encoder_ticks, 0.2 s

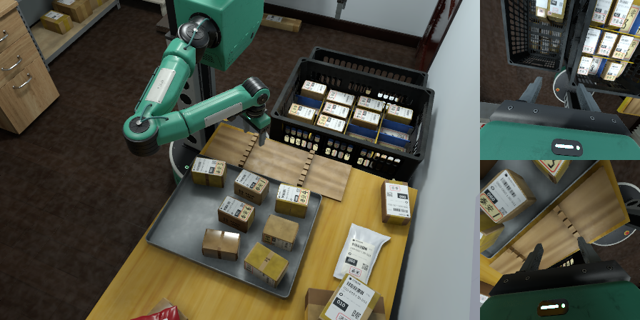R joints 66 78 -70 140 -96 91 -8, 366 -325 890, 0 0 -100, -93 37 0, 72. L joints 119 71 -98 128 109 -99 65, 415 321 1050, 0 1 -100, 11 -99 -1, 72. Torso joints 565. Base. Camera 771 -1138 1916, -30 53 -79, 87 49 0
2801,2940,1255,3640,959,3086,1960,72,3397,2851,931,3506,3286,920,2783,72,565,0,0,2048

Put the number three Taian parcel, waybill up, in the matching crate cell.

2779,3073,1265,3649,983,3038,2007,72,3397,2851,931,3505,3286,920,2783,72,565,0,0,2048
